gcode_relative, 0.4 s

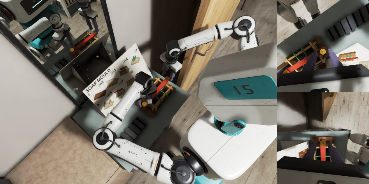R 472 -122 966, 0 0 -100, -100 -3 0, 50. L 426 106 965, 0 0 -100, 22 98 0, 50. Base. Camera 114 339 1856, 39 -25 -89, -62 -78 -5

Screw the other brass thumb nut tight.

T1 G91 G1 X-21.2 Y-1.0 Z72.4
T2 G91 G1 X-16.6 Y28.7 Z72.1
